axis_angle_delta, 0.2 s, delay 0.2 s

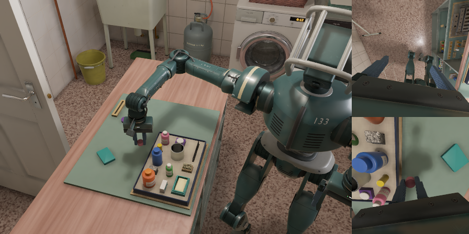R 359 -515 90, 1 0 -100, 61 -79 1, 24. L 362 206 278, 0 0 -100, 0 -100 0, 110. Base. Camera 960 125 1024, -59 -44 -68, -60 80 -1

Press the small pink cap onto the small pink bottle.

right position: -7.1 4.3 4.2; rotation: 0.49 0.47 0.74 0.7; gripper: 1.9
left position: 0.0 0.0 0.0
base: 0.0 0.0 0.0
